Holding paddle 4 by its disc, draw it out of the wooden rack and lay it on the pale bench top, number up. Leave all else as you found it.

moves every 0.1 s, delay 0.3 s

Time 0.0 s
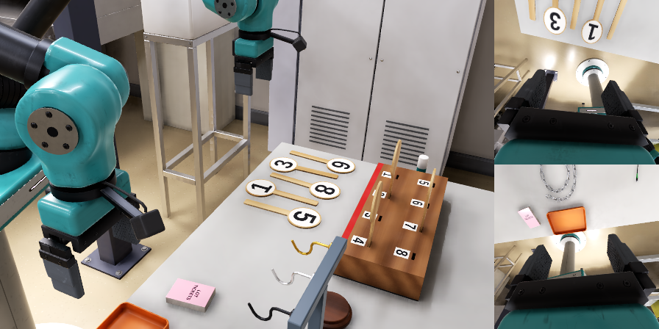C530 R450597367500600500457500410094 L499599514499600500456500410094

hold
R505501504499500498500
R513503510498500496500
R523505519497500493500
R532507526496500491500
R537508532495500490500
R540508536494500489500
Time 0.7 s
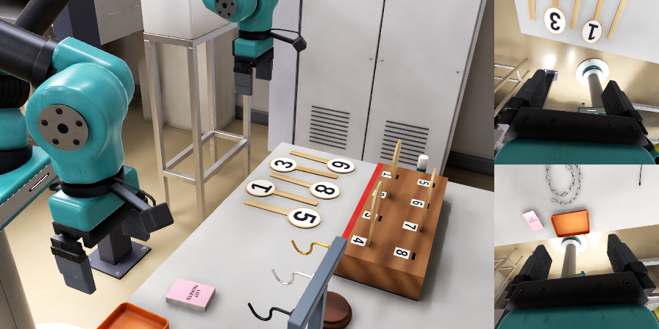C530 R456599371506600497456500410094 L499599514499600500456500410094

R541507537494500488500
R541507537495500488500
R540507537495500489500
R540507538495500490500
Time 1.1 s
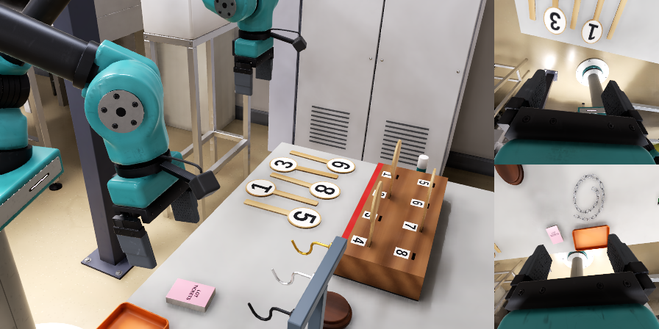C530 R471602384519598490456499410094 L499599514499600500456500410094

R540507538495500489500
R540507538495500489500
R541508538495499489500
R542508537495499489500
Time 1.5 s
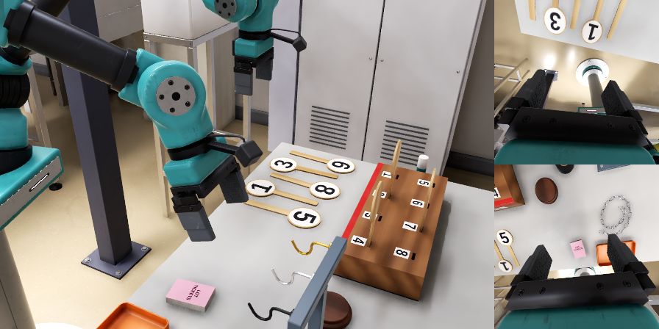C530 R490605402536592482456499410094 L499599514499600500456500410094

R541507535495500488500
R542508535494500488500
R543508534494500487500
R544510532494500486500
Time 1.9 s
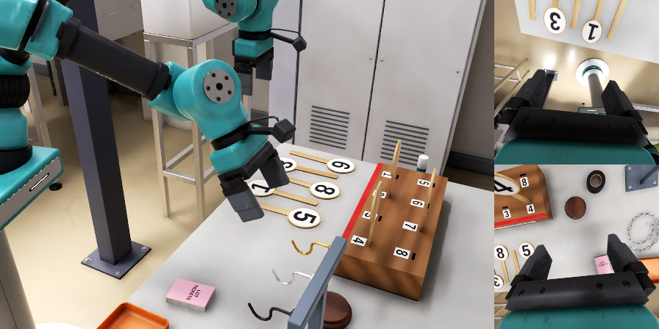C530 R508608418550583475456500410094 L499599514499600500456500410094

R544511528493500485500
R544511523493500485500
R540511515493500485500
R530510506494499487500
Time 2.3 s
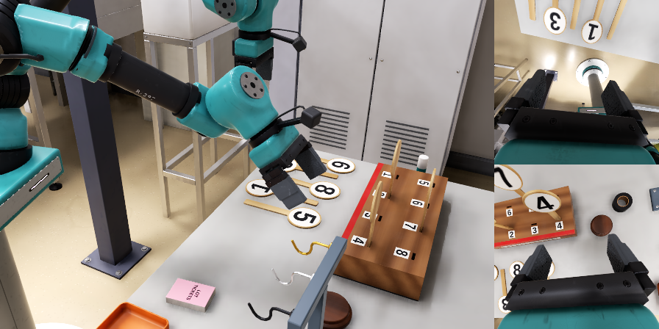C530 R524612431563571469456500410094 L499599514499600500456500410094

R521508500496499490500
R512504497497500494500
R506502496498500496500
R503501497
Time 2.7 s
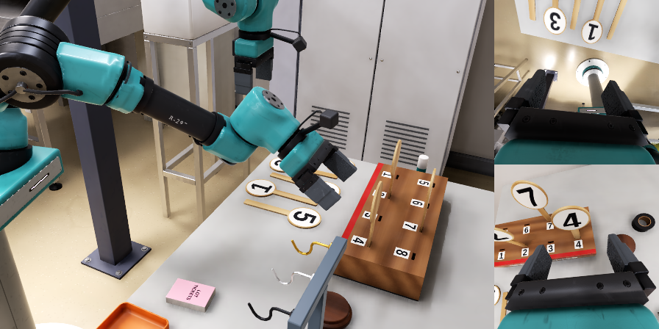C530 R539616437575555464457500410094 L499599514499600500456500410094

hold
R501500500
hold
hold
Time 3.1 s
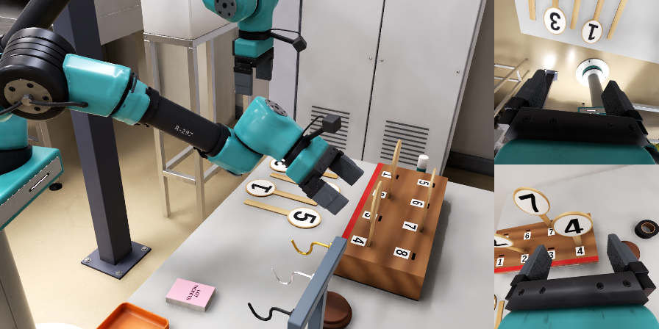C530 R542617436578550462457500410094 L499599514499600500456500410094

R501500500500500500493
R505502499
R509504498
R513507495
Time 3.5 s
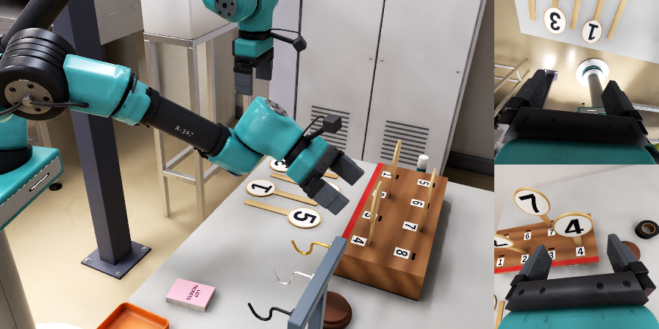C530 R542617436578550463457500410088 L499599514499600500456500410094

R516508493
R515509494
R512507495
R509505495
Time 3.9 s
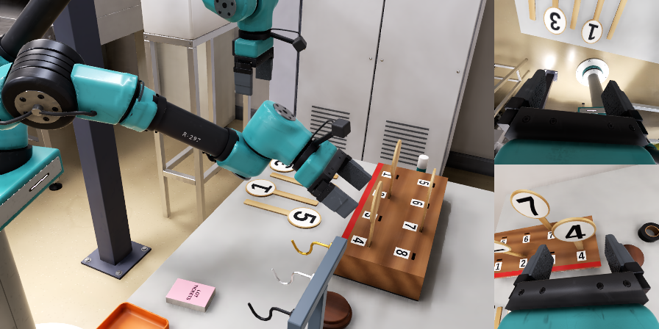C530 R547619434578550463457500410087 L499599514499600500456500410094

R506504497
hold
hold
R500500499500501500483
